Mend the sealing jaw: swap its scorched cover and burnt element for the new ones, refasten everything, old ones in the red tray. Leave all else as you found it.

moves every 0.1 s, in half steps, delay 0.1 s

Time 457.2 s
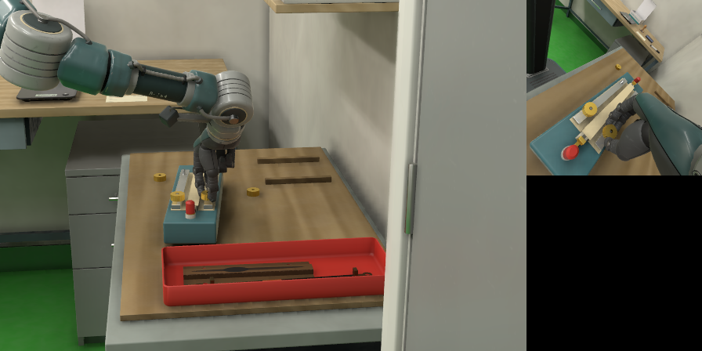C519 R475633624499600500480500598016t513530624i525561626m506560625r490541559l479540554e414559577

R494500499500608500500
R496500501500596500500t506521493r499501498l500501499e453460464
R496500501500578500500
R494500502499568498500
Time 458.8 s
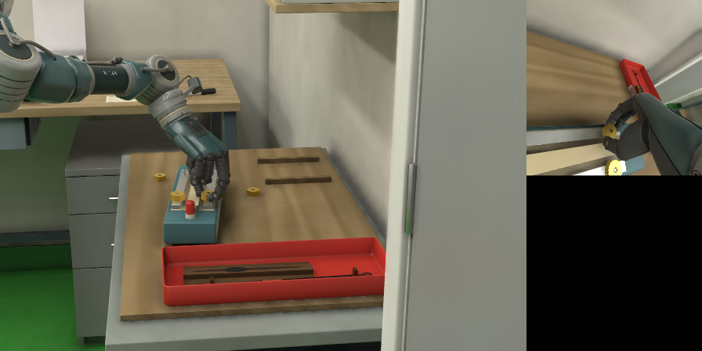C519 R475632623499600501580501440017t515529625i524562627m506560625r490543556l478542551e402566573

R496500505498562501500t501499500i499502500m500501500
R496498505500524500500t501499500i499502500m500502500
R497498502t501498500i499502500m500502500
Rt500494499i500507499m500506499r500499502l500499501
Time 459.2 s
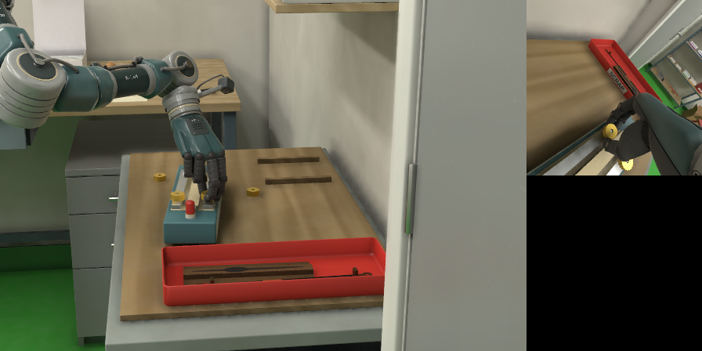C519 R475632624499600501551501414022t515527625i523565627m506563626r490543556l478542551e408575582

Rt500493500i500508499m500509499r500498504l500499504
Rt500496500i500506499m501507500r500497505l500499503
Rt500499500i500502499r500499506l501499505
R498498501499472498500l500500503
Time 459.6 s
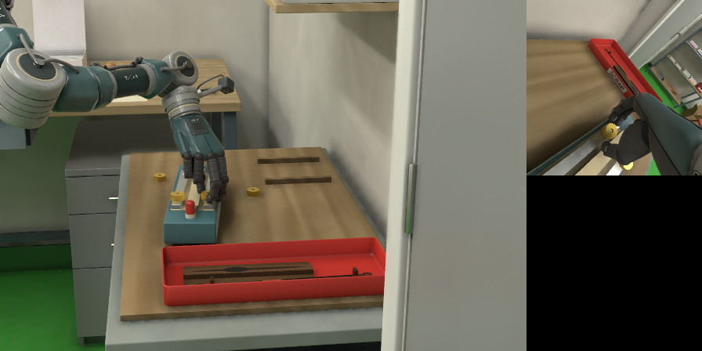C519 R475633624499600501551501414036t515521624i523572625m506572625r490540560l478540554e408575582

R498496501499428498500i501499500r500500504l500500503
R497496499500398500500
R496496501500390500500r500500502l500500501e453420433
R497496502500390500500r500500501l501500501
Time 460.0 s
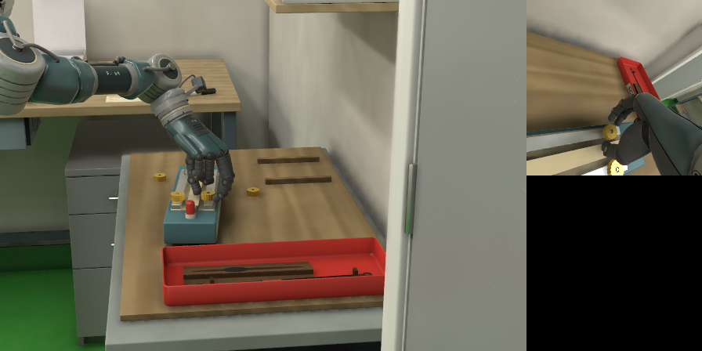C519 R475632624499600500588501452035t515522624i524572625m507572625r490540565l478540558e402567574

R498494504502390499500
R498494501502400499500
R497496499502414499500l500499501
R498498501502428499500
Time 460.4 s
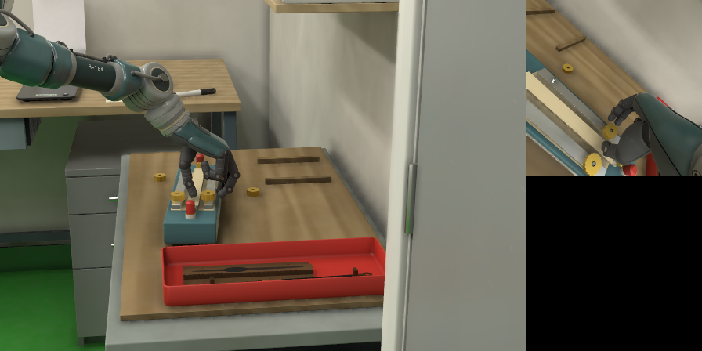C519 R474632624499600499597501525035t515522624i524571625m507572625r490540566l479540558e396553565

R501496502502438499500
R500496500502444499500
R500498500502446499500
R498500501500444500500
